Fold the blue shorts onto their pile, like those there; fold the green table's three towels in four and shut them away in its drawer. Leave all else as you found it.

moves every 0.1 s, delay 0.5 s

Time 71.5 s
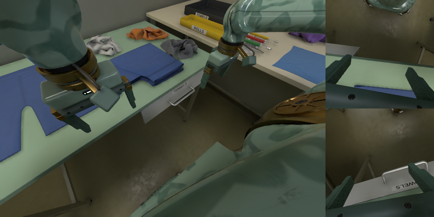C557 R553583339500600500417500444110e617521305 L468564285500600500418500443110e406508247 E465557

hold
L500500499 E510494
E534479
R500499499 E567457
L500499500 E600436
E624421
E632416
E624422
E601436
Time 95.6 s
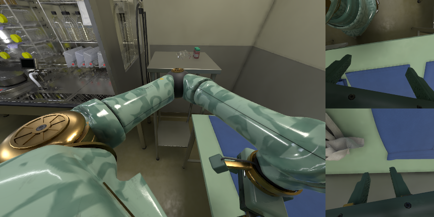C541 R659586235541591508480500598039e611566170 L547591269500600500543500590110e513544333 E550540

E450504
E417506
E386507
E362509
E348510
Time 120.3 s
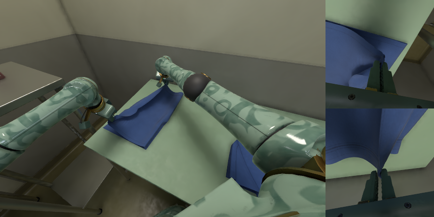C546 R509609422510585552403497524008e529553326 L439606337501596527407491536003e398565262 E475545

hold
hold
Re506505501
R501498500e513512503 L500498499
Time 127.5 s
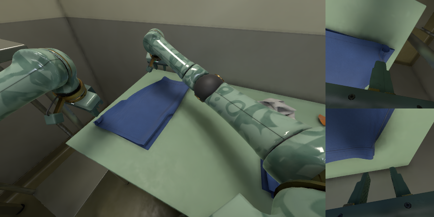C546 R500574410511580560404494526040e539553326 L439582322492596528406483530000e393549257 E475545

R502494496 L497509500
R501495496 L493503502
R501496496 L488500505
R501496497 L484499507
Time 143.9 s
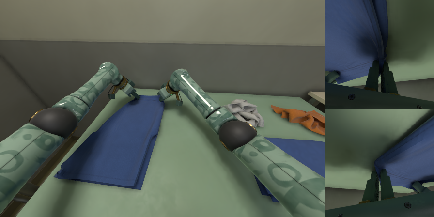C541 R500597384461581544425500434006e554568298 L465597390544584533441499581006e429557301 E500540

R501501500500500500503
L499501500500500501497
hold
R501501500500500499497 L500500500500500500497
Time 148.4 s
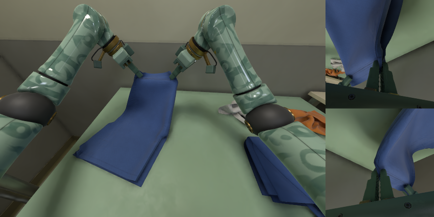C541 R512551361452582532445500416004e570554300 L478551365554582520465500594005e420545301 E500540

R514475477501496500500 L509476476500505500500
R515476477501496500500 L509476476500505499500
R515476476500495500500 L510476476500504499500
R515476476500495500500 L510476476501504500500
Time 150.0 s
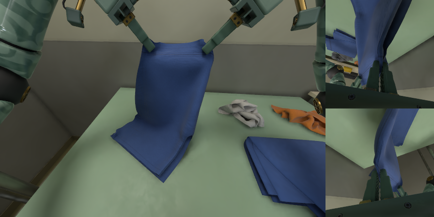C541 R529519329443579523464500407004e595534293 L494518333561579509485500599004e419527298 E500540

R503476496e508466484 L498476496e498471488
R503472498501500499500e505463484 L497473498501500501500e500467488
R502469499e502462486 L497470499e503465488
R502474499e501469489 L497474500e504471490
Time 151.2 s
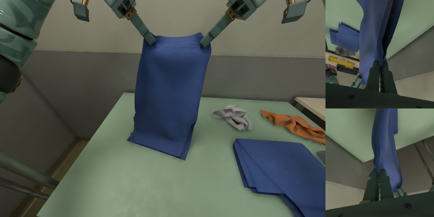C541 R529516338442578523464500407004e598523291 L494516342561578509485499599004e420519299 E500540

R503480500e498477493 L497480501e504478494
R502476501e497473493 L497476501e506475493
R502477499e497474493 L497477499e505475493
R502478499e497475494 L498478500e505475493
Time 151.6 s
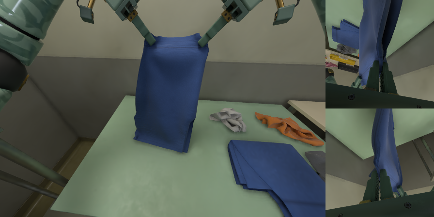C541 R529517342442578523464500407004e597524293 L494517346561578509485500599004e422520300 E500540

R502479501e497475494 L498479501e506476494
R502481501e497476494 L498481501e505478495
R502487500e499482495 L498487501e504484497
R502493500499500499500e499489497 L498492501500500501500e504491498
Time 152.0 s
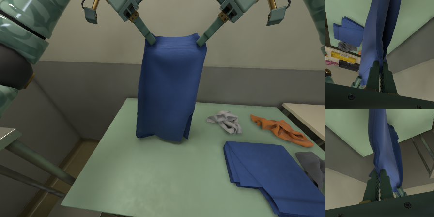C541 R529517347442578523464501407004e596522294 L494517351561578510485499599004e425518302 E500540

R502498501 L498498501e503497500
Le500499499
hold
R502497498
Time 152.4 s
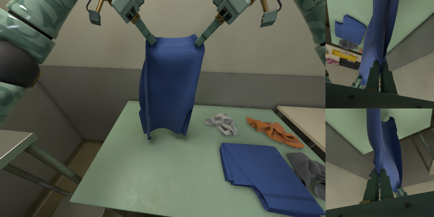C541 R529519351442578523464501407004e595523296 L494519355561578510485499599004e426520303 E500540

hold
L498498499
hold
hold
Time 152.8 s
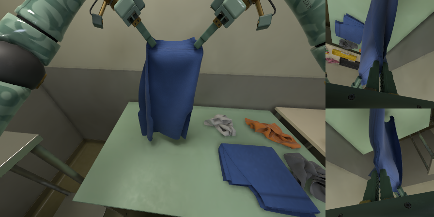C541 R529520353443579522464499407004e594523296 L494520356561579509485500599004e427521304 E500540

hold
hold
hold
hold
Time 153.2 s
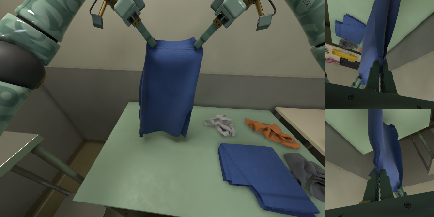C541 R529520353443579522464500407004e594523296 L494520356561579509485500599004e427521304 E500540

hold
hold
hold
hold
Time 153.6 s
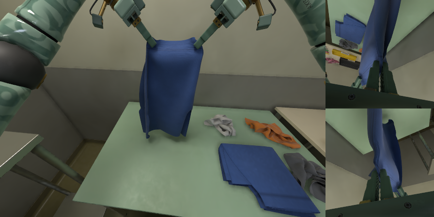C541 R529520353443579522464500407004e594523296 L494520356561579509485500599004e427521304 E500540

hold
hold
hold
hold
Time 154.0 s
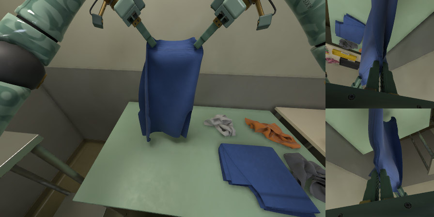C541 R529520353443579522464500407004e594523296 L494520356561579509485500599004e427521304 E500540

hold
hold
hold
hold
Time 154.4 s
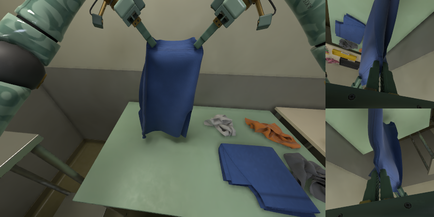C541 R529520353443579522464500407004e594523296 L494520356561579509485500599004e427521304 E500540

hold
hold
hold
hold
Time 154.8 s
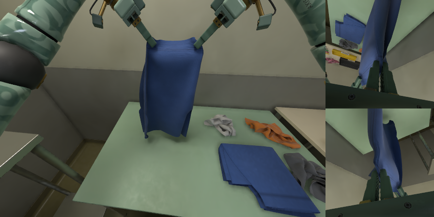C541 R529520353443579522464500407004e594523296 L494520356561579509485500599004e427521304 E500540

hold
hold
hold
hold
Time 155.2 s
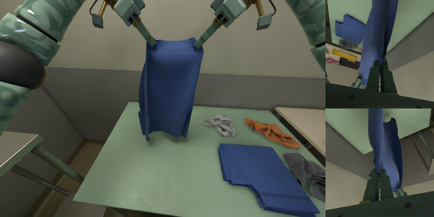C541 R529520353443579522464500407004e594523296 L494520356561579509485500599004e427521304 E500540

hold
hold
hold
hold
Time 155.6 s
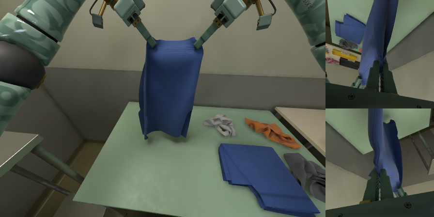C541 R529520353443579522464500407004e594523296 L494520356561579509485500599004e427521304 E500540

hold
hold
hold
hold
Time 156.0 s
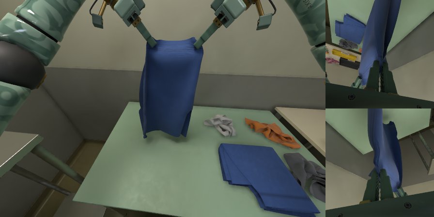C541 R529520353443579522464500407004e594523296 L494520356561579509485500599004e427521304 E500540

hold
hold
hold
B499496500
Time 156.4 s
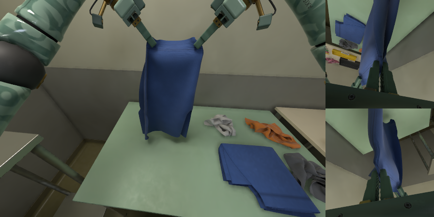C541 R529520353443579522464500407004e594523296 L494520356561579509485500599004e427521304 E500540

B497491499
B496485498
L500498498500500501500 B494480497
B492474496
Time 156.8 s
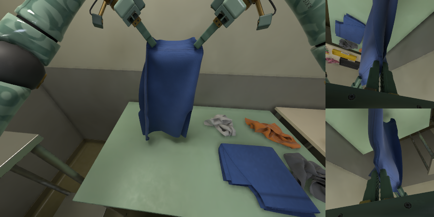C541 R529520353443579522464500407004e594523296 L494520356561579509485500599004e427521304 E500540

B491469495
B490465495
B488461495
B487457494
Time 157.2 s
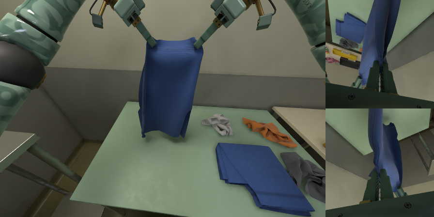C541 R529520353443579522464500407004e593523297 L494520356561578509485500599004e427521304 E500540

B486454493
B485452493
B485450493
B485447493
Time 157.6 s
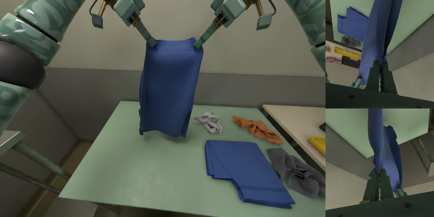C541 R529520353443579522464500407004e592523297 L494520356561579509485500599004e425521304 E500540

L499498499 B484447492
B484447492
B484447492
B485448493
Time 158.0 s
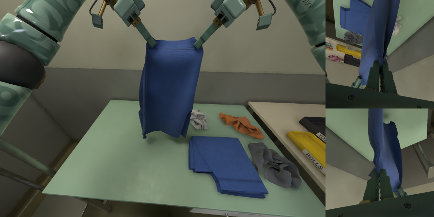C541 R529520353443579522464500407004e594523296 L494520356561579509485500599004e428521304 E500540

B485450493
B486453494
B487456494
B488460494
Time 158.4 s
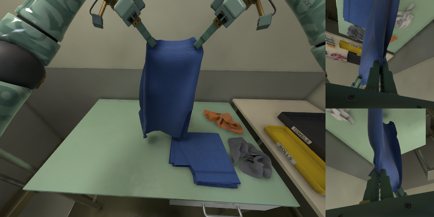C541 R529520353442579522464500407004e591523297 L494520356561579509485500599004e424521305 E500540

B489463494
B490468495
B491472496
B493478497
